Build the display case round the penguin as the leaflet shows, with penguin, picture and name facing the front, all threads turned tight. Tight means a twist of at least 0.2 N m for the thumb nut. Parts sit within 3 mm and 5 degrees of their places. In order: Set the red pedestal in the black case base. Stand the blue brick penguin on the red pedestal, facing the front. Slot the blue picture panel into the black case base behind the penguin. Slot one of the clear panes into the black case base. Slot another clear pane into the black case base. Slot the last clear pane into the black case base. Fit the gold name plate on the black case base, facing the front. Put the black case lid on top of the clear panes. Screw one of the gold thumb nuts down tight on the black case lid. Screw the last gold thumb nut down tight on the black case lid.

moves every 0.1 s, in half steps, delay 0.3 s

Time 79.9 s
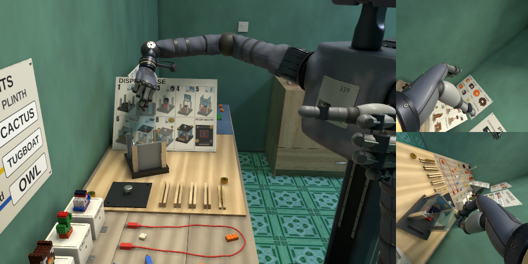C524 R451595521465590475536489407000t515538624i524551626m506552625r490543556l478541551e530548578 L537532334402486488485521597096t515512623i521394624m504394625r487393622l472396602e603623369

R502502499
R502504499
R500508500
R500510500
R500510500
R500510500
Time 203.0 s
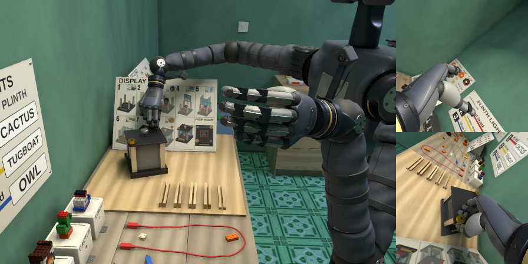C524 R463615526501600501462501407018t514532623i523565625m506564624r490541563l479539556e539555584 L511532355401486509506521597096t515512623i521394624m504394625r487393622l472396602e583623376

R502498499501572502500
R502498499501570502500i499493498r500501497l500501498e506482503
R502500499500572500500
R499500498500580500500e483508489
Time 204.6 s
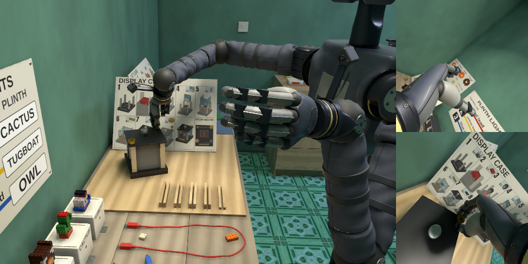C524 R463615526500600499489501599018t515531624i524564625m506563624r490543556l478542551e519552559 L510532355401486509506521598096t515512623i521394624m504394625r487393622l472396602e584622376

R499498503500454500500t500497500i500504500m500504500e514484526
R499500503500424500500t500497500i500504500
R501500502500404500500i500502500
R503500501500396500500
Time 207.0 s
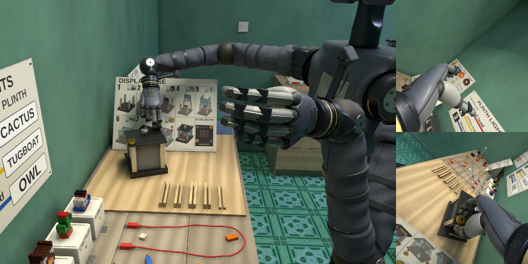C524 R463615526500600499534499406031t515524624i524570625m506570625r490540566l479539560e525556569 L510532355401486509506521597096t515512623i521394624m504394625r487393622l472396602e583622376

R501500502t500501500i499500500m500499500
Rt500505498i500499499m500499499r500500499l500500499
Rt501510497i500497499m500497498r500500497l500500497
Rt501513497i500495499m500496498l501500497
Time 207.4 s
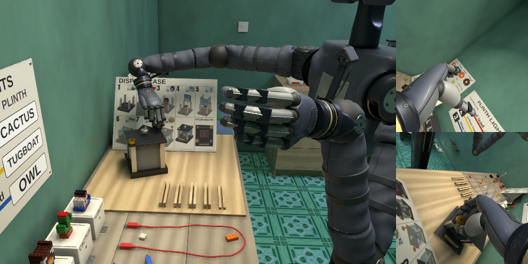C524 R463615526500600499556499417023t515527625i524565625m506565625r490540566l479539560e521557562 L511532355401486509506521597096t515512623i521394624m504394625r487393622l472396602e583622376

R501498497501506502500t500508498i500498500m500498499r500500497
R501498497501518502500t500508498m500497499r500500497l501501497
R501498497501538502500t500509497i499498499e523492538
R501498497501572502500t501510497m500496499r500500497l500500498
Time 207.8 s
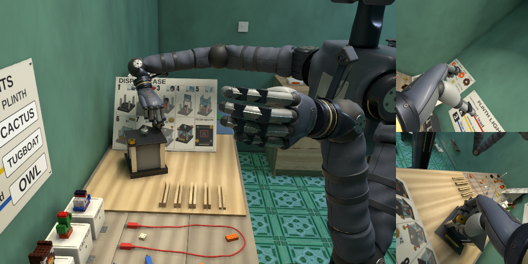C524 R463615526500600500554500416019t516530624i524563625m506564624r490540563l479539557e521557563 L510532355401486509506521597096t515512623i521394624m504394625r487393622l472396602e583623376

R502498499500596500500t501512497i499496499m500495499r500501497l500500498
R502498499498606501500l500500498e572486581
R502498499498604501500t501511497r500501498l500501498
R502498499499594503500r500501498
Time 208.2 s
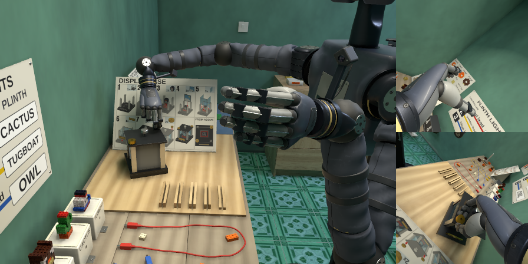C524 R463615526500600501510501400019t515530624i523563624m506564624r490540559l479539554e530556575 L510532355401486509506522597096t515512623i521394624m504394625r487393622l472396602e584622376

R499498498499584503500t502511497m500494498l500501499
R499498498498576501500
R500498500498572501500r499501499l500501499e517476511
R500498500500572500500
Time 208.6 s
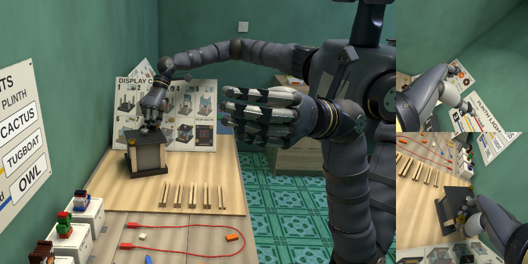C524 R463615526500600501443501418018t515530624i523563625m506564625r490541557l479540552e542552586 L511532355401486509506521597096t515512623i521394624m504394625r487393622l472396602e584622376

R500498500500572500500e500496500
R500500500500576500500
R500498500500582500500
R500498500500592500500
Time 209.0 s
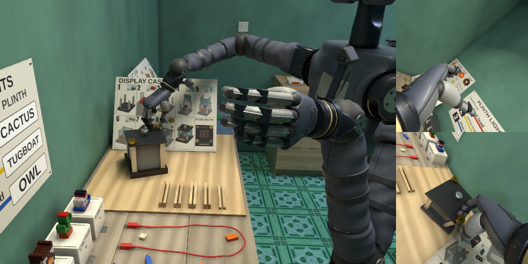C524 R463615526500600500410500457018t515530624i523563625m507564625r490542556l478541551e544549588 L510532355401486509506521597096t515512623i521394624m504394625r487393622l472396602e583622376

R500498500502602499500
R500498500503608501500e435492440
R498498501503610501500
R501498502502610499500
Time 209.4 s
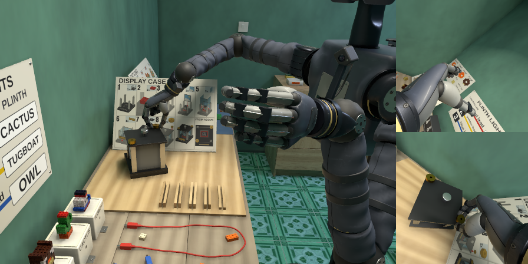C524 R463615526500600500402500522018t515531624i523563625m507564625r490542556l478541551e537550583 L510532355401486509506521597096t515512623i521394624m504394625r487393622l472396602e584622376

R501498502502610499500e438506420
R501498502502606499500 Le500500500
R501498502502598499500e457506430 Le495502496
R503498501499576498500t501506499i500498500m499497499e469498444
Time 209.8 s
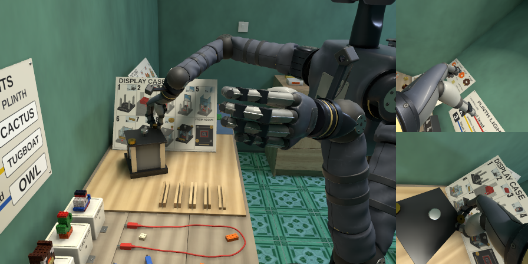C524 R463615526499600500448500585018t515530624i523563625m507564625r490542556l478541551e524550568 L510532355401486509506521597096t515512623i521394624m504394625r487393622l472396602e584622376

R503498501500544500500t499500500i500501500m500501500e485486469
R503498501500506500500t500499500i500502500m500502500e498478492
R503498501502470499500t500497500i500503500m501503500e507482512
R501500502501438497500t500497500i500504500m500504500
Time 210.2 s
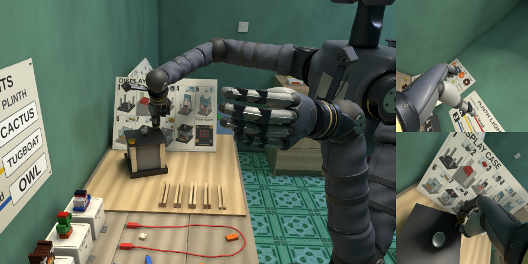C524 R463615526499600500500500600020t515530624i524564625m506564625r490542556l478541551e518550556 L510533355401486509506521598096t515512623i521394624m504394625r487393622l472396602e583623375

R501500502499414498500i500503500e535484559
R501500502500400500500t500498500r500499502l500499501
R502500499500394500500t500498500i500501500m500501500r500499504
R502500499499394498500i500501500l501498505
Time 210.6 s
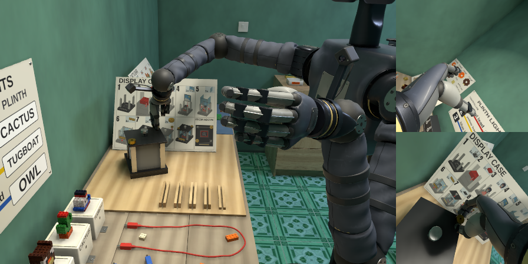C524 R463615526500600501461499592027t515526624i523568625m507569625r490542556l478541551e521546563 L511533355401486509506521597096t515512623i521394624m504394625r487393622l472396602e584622376

R500498500498396501500r500499506l501499504
R500498500498398501500
R500500500500400500500i500501500r500499505l500500502
R500500500500406500500r500500502e546504538
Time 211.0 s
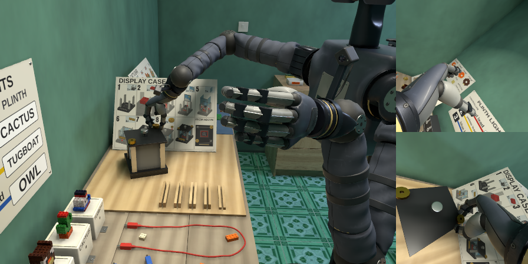C524 R463615526500600501408500538030t515525624i523569625m507569625r490541561l478539555e534547579 L511532355401486509506521597096t515512623i521394624m504394625r487393622l472396602e584622376

R498500501498418501500r500500502l500500502
R498498501497426499500
R499500503497430499500l501500502
R498500501497432499500
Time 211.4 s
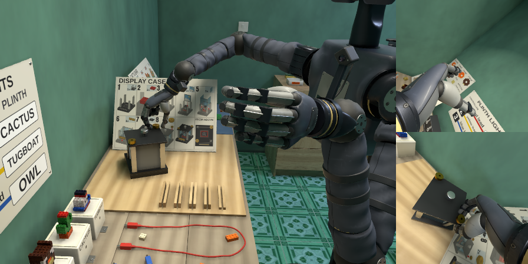C524 R463615526500600502404500471030t515524624i523570625m507569625r490540565l478539557e543548587 L511532355401486509506522597096t515512623i521394624m504394625r487393622l472396602e584622376

R498500501500432500500
R499498498500430500500
R500498500500422500500
R500500500500410500500e458530466 Le499500498
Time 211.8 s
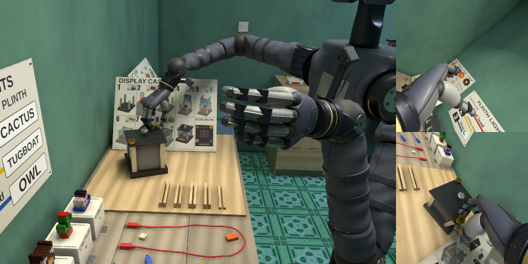C524 R463615526500600501431501428030t515524624i523570625m507569625r490540566l479539559e543550587 L511532355401486509506521597096t515512623i521394624m504394625r487393622l472396602e584622376

R500500500500402500500
R499502498499396498500
R499500498499398498500
R501500497502406499500t500501500m500498500e436502417
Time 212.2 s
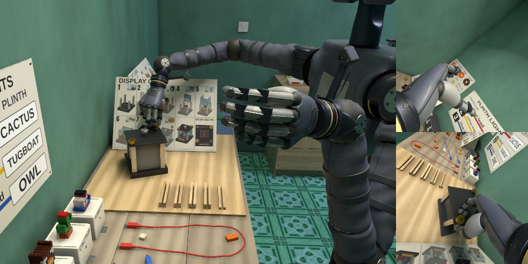C524 R463615526499600501487501401030t515524624i523570625m507569625r490540566l479539559e535555580 L511532355401486509506521597096t515512623i521394624m504394625r487393622l472396602e584622375

R502498499502432499500t500505500i500496500m500495500
R500498500502464499500
R502502504502502499500t500504500m500495500
R501500502503536501500t500499500i500496500
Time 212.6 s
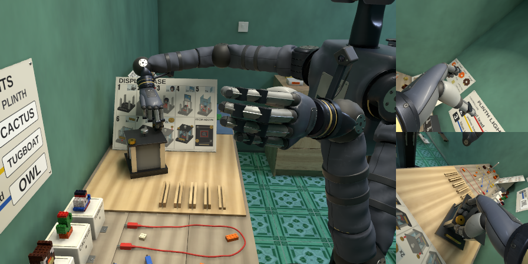C524 R463614525500600500550500413028t515526624i523569625m507568625r490540566l479539559e522557565 L510532355401486509506521597096t515512623i521394624m504394625r487393622l472396602e584622376

R501500502501568502500t500502499i500501500m500500499
R501500502501590502500t501507499i500499500m499498499r500500499l500500499e562492580
R501498502500602500500t501512497i500497499m499496498r500500497l500500497
R502498499498606501500t501513497m499494498
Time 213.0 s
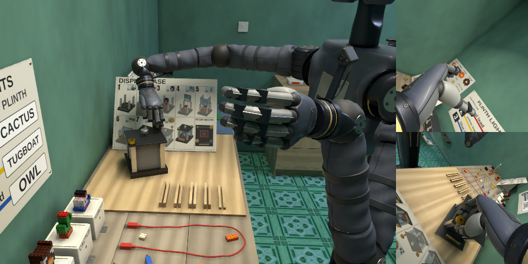C524 R463615526500600501530501405023t515527624i523565625m507563625r490540566l479539559e526557570 L510532355401486509506521597096t515512623i521394624m504394625r487393622l472396602e584622376

R500498500499598503500i499496499m500492498r500500497e560480556
R499498498499588503500r500500497l501501498
R499498498499578503500i499496499m500492497l501501498
R500498500498574501500r500500497l501501498
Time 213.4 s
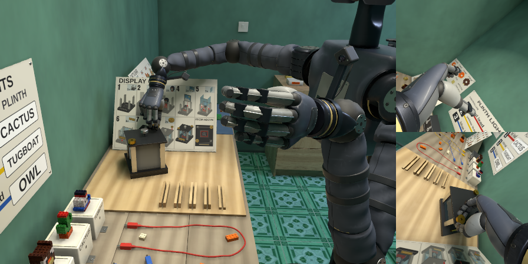C524 R463615526501600502458502409018t515531624i524564625m506564625r490540563l479539556e539554584 L511532355401486509506522597096t515512623i521394624m504394625r487393622l472396602e584622375

R500498500498572501500r500501497l500500498
R500498500498572501500e503486501
R500498500500576500500t500511497r500501497l500500498
R500498500501582502500
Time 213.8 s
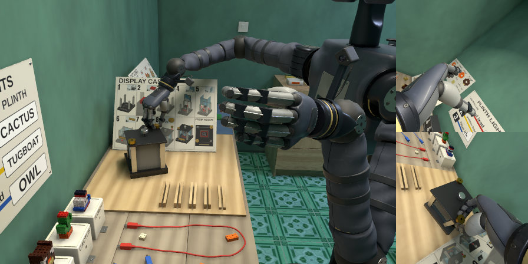C524 R463615526500600501417501445018t515530624i523563625m506564625r490540560l479540554e544551588 L511532355401486509506521597096t515512623i521394624m504394625r487393622l472396602e584622376

R500498500501588502500
R500498500500596500500m500492497r500501499l500501499e454492462
R500498500500602500500
R500498500501606502500
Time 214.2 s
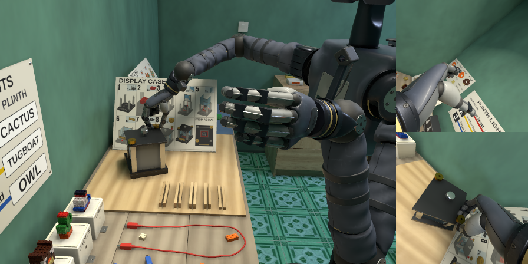C524 R463615526500600501400500501018t515531624i523563625m506564625r490541557l479540552e540550585 L510532355401486509506521597096t515512623i521394624m504394625r487393622l472396602e584622375

R501498502501606502500t500507498i500498499m499493497r499501499e434500426
R501498502500606500500 Le500500504
R501498502500604500500i500499500e447506424
R503498501502598499500m500494498r500501500
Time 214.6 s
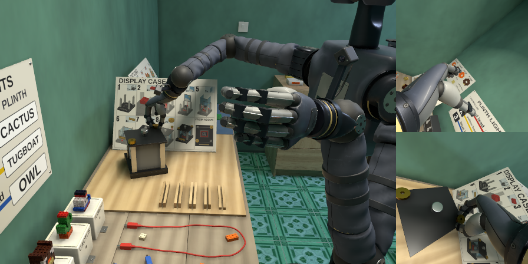C524 R463615526499600500429500570018t515530624i523563625m507564625r490542556l478541551e528550572 L510532355401486509506521597096t515512623i521394624m504394625r487393622l472396602e584622376

R503498501502584499500t500505499m500496499e467500440
R503498501500552500500t500501500i500500499m500499500r500500499
R503498501500524500500t500499500i500501500m500501500r500499500e493488483
R503498501t500498500i500502500m500502500
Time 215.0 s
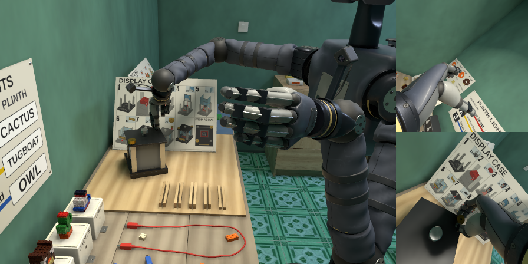C524 R463615526500600500492500600019t515530624i524563625m506564625r490543556l478541551e518551558 L510533355401486509506521597096t515512623i521394624m504394625r487393622l472396602e583622376

Rt500497500i500504500m500504500
Rt500497500
Ri500502500m500503500r500500501l500500501
R500500500500496500500t500498500r500500503l500500503
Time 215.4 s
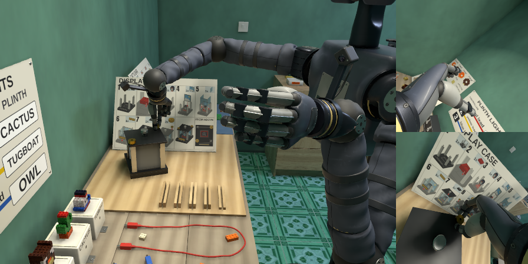C524 R463614526500600500503500600024t515527624i524566625m506566625r490542556l478541551e517550556 L511532355401486509506521597096t515512623i521394624m504394625r487393622l472396602e583623376

R501500502500484500500i500501501r500499504l500499503
R499500503500464500500m500501500r500499507l501498505
R499500503499430498500i500501501r500499505l501499503
R501500502499404498500i500501500r500499504l500500503
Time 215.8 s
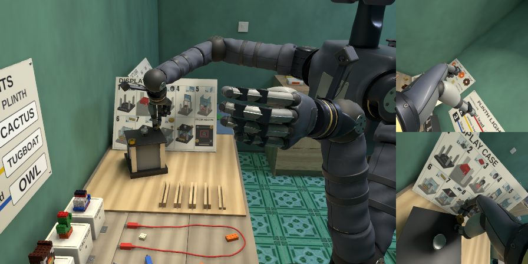C524 R463614526500600501498499600029t515525624i524568625m506569625r490542559l478541553e518549557 L510532355401486509506521597096t515512623i521394624m504394625r487393622l472396602e583623376

R503500501498394501500r500500502l500500502e550486575
R500500500498392501500r500500502
R500500500500392500500
R500500500500392500500l501500501e565506569
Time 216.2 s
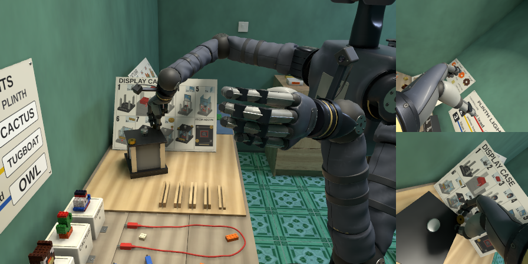C524 R463615526500600500439500579030t515524624i524569625m506570625r490540564l478540557e525547569 L511532355401486509506522597096t515512623i521394624m504394625r487393622l472396602e583623376

R500498500498394501500
R500498500498400501500
R500500500498410501500l500499501
R500500500497418499500e523500517
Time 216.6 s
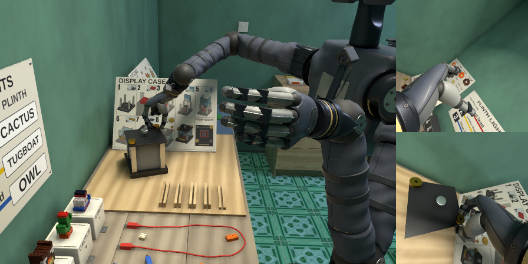C524 R463615526501600501401501512031t515524624i524570625m506570625r490540566l479540559e538548583 L511532355401486509506521597096t515512623i521394624m504394625r487393622l472396602e583623376

R498500501497426499500
R498500501497432499500
R498498501498432501500
R498498501498430501500
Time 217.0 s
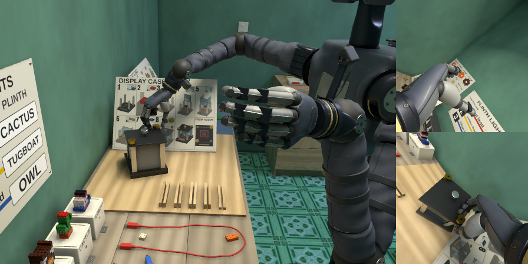C524 R463615526501600501412501452031t515524624i524570625m506570625r490540566l479539560e544549588 L511532355401486509506521597096t515512623i521394624m504394625r487393622l472396602e583622376

R500500500498426501500
R500500500500416500500
R499500498500404500500
R499500498500396500500
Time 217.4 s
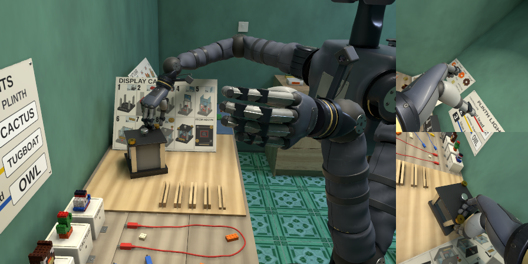C524 R463615526500600500448500415031t515524624i524570625m506570625r490540566l479539560e541552586 L511532355401486509506521597096t515512623i521394624m504394625r487393622l472396602e583622376

R499500498500394500500
R500500500500400500500
R502500499502420499500t500505500i500495500m500495500
R502500499502452499500
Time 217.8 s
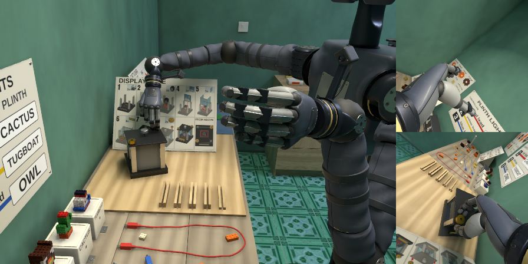C524 R463615526499600500519500402031t515524624i524570625m506570625r490540566l479539560e528556573 L511532355401486509506521597096t515512623i521394624m504394625r487393622l472396602e583622376

R501500502502490499500t500505500i500495500m500495500
R501500502502526499500t500502500i499500500m500499500e515492524
R501500502502558499500t500506499i500499500m500499499r500500499l500501499
R501500502502586499500t501510497i499497499m500497498r500500497l501500497
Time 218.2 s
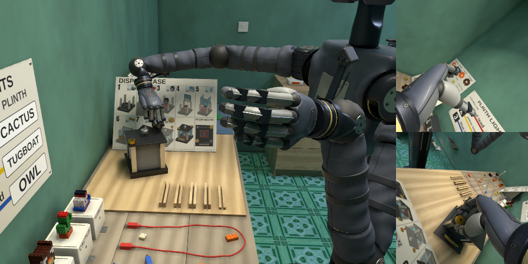C524 R463615526500600500553500415023t515527625i524565625m506565625r490540566l479539560e521558564 L510533355401486509506521598096t515512623i521394624m504394625r487393622l472396602e583622376

R501498502500602500500t502512497i500496499m500496498l501500497e571486584
R503498501499606503500t503513496i499494498m500494498r500500497l501501497
R504498498499600503500t502511497r500500497l501501497
R502498499498590501500
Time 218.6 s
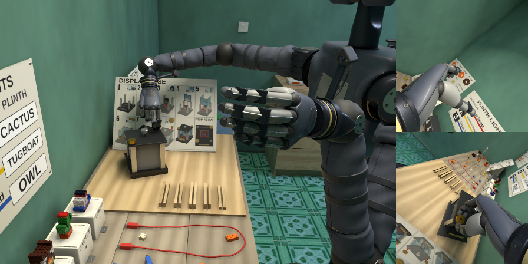C524 R463615526501600501499501400019t514530624i523564625m507564624r490540563l479539557e532556577 L510532355401486509506521597096t515512623i521394624m504394625r487393622l472396602e583623375

R501498497498582501500m499494498r500500497l500500498
R502498499501576502500t503511497l500500498e526476518
R502498499501572502500r500501497l500500498
R501498497500570500500
